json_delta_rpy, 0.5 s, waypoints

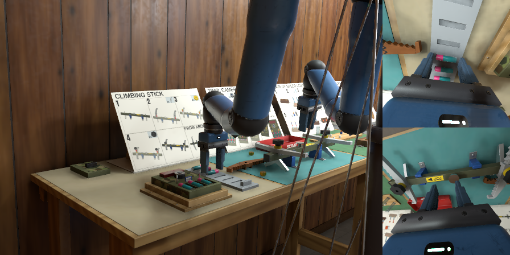R 378 -425 965, 15 -10 -98, 2 99 -10, 42. L 475 -13 854, 0 0 -100, 1 100 0, 61. Base. Camera -431 922 1226, 72 -67 -18, -67 -74 2

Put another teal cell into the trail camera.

{"right": {"position": {"x": -0.1, "y": -0.3, "z": 0.0}}, "left": {"position": {"x": -0.1, "y": 0.1, "z": -4.2}, "rotation": {"roll": 0.0, "pitch": -0.1, "yaw": 0.0}, "grip": 0.50}, "base": {"forward": 0.1, "left": 0.1, "turn_left": 0.0}}
